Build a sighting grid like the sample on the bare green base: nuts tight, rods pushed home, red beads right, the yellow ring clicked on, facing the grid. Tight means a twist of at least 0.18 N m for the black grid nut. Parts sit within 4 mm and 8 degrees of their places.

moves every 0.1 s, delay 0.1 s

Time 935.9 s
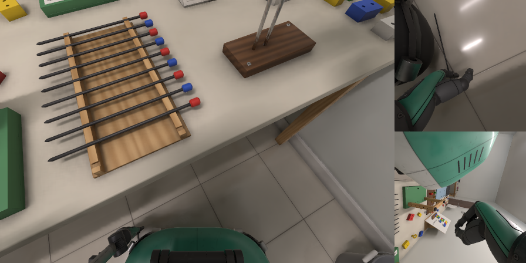C564 R499454286425550542445487418000t514538623i518549625m506544568r490541560l479540555e562511288 L415725239448561560464421550035t573428589i522387621m504370619r484363605l460378586e431595207 E500535

L498500494500487499500
Ri500502500 L498501493500488500500
Ri500502500 L499503496500492500500
Ri500502500 L500504499
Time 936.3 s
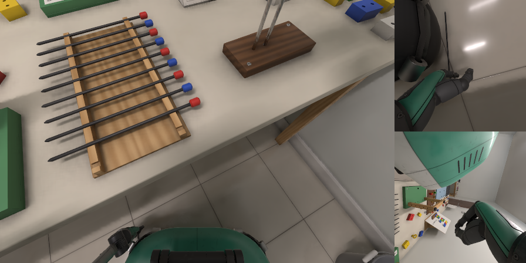C564 R499454286425550542445487417000t514538623i518549625m506544568r490541560l479540555e562511288 L414726237439562551456421543035t573428589i522387621m504370619r484363605l460378586e433596207 E500535

Ri500502500 L500504500
Ri500502500 L500504500
Ri500502500 L500504500
Ri500502500 L500503500
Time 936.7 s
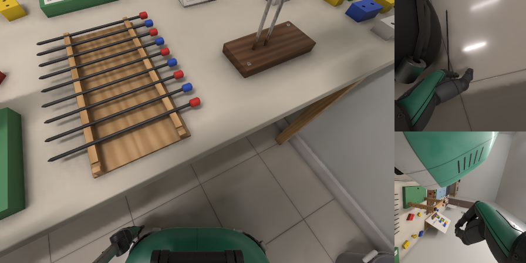C564 R499454286425550542445487418000t514538623i518549625m506544568r490541560l479540555e562511288 L414728236439562550455421542035t573428589i522387621m504370619r484363605l460378586e436596210 E500535

Ri500502500 L501502500
Ri500502500 L500502499
Ri500502500 L500502500
Ri500502500
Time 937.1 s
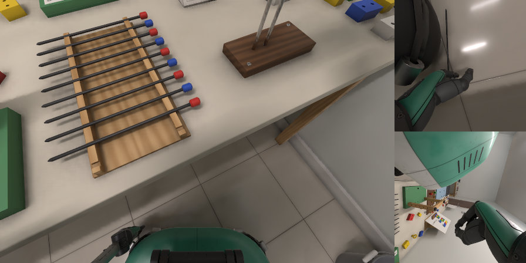C564 R499454286425550542445487418000t514538623i518549625m506544568r490541560l479540555e562511288 L414729236439562550455421542035t573428589i522387621m504370619r484363605l460378586e438597214 E500535

Ri500502500
Ri500502500 L500501500m500499500r499499500
Ri500502500 Le502500506
Ri500502500 Lm500499499
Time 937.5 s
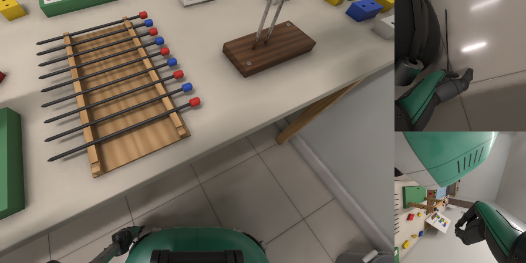C564 R499454285425550542445487418000t514538623i518549625m506544568r490541560l479540555e562511288 L414729236439562550455421542035t573428589i522387621m504370620r483362605l460378586e439597216 E500535

Ri500502500 Lm500497498
Ri500502500 Lm500496497r501501500
Ri500502500 L500499500
L501498500m499495497
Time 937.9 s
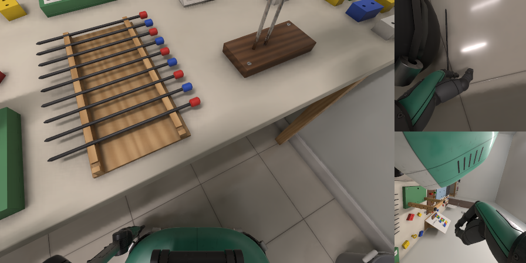C564 R499454286425550542445487418000t514538623i518549625m506544568r490541560l479540555e562511288 L414729236439562550455422542035t573428589i522387621m504371619r483362605l460378586e440597218 E500535

L500496500r501501500
L499494500m498496499r502501501
L499493500m498499501r502502502e491497477
L500492500m498503503e493497480
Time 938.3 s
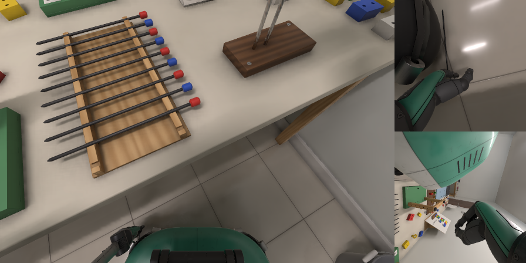C564 R499454285425550542445487417000t514538623i519549625m506544568r490541560l479540555e562511288 L414728236439562549455421542037t573428589i522387621m504366617r484363605l460378586e436597212 E500535

L500492500m499506503r501501501
Lm501504501r499499500
Lm502501500r499499499
Lr499499499
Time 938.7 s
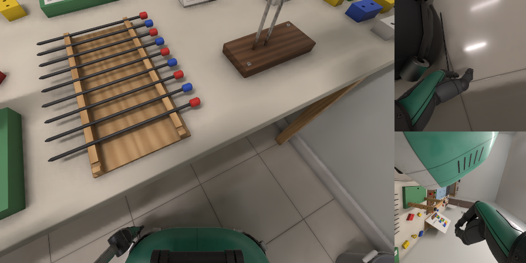C564 R499454286425550542445487417000t514538623i519549625m506544568r490541560l479540555e562511288 L414726236439562550455421542034t573428589i522387621m503371620r485363606l460378586e434596206 E500535

L500499500
hold
hold
Rt501503500
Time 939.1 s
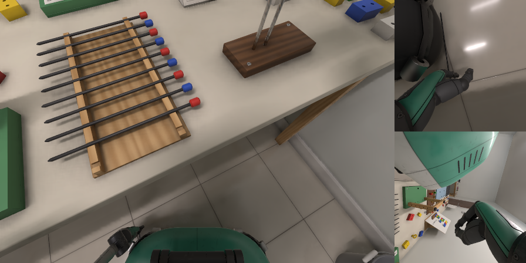C564 R499454286425550542445487418000t514538623i519549625m506544568r490541560l479540555e562511288 L414726236439562550455421542035t573428589i522387621m504370620r484363605l460378586e434596205 E500535

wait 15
Lm500498499r500501501
hold
hold
hold
hold
hold
Ri500502500
Ri500502500
Ri500502500
hold
hold
L500500500
L501501500500499501500
L501501501
